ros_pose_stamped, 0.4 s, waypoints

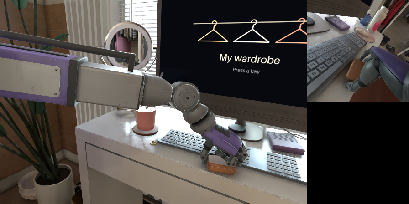R -48 -703 20, 14 -11 -98, -50 -86 3, 45, tips 16 -1 123, 15 87 116, 7 32 70, -8 28 65, -16 31 56. Camera -445 -394 335, 92 -25 -30, -26 -97 2
pose: {position: {x: -0.0485, y: -0.7028, z: 0.0202}, orientation: {x: 0.962, y: -0.258, z: 0.081, w: 0.037}}
gripper: {position: 0.0452}
thumb: {thumb_x: 0.0156, thumb_y: -0.0005, thumb_z: 0.1230}
index: {index_x: 0.0154, index_y: 0.0870, index_z: 0.1161}
middle: {middle_x: 0.0065, middle_y: 0.0324, middle_z: 0.0702}
ring: {ring_x: -0.0078, ring_y: 0.0284, ring_z: 0.0646}
little: {little_x: -0.0165, little_y: 0.0315, little_z: 0.0560}

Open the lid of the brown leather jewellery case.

pose: {position: {x: -0.0485, y: -0.7029, z: 0.0202}, orientation: {x: 0.962, y: -0.258, z: 0.081, w: 0.037}}
gripper: {position: 0.0550}
thumb: {thumb_x: 0.0149, thumb_y: -0.0051, thumb_z: 0.1216}
index: {index_x: 0.0154, index_y: 0.0969, index_z: 0.1209}
middle: {middle_x: 0.0066, middle_y: 0.0353, middle_z: 0.0830}
ring: {ring_x: -0.0088, ring_y: 0.0303, ring_z: 0.0743}
little: {little_x: -0.0180, little_y: 0.0312, little_z: 0.0648}
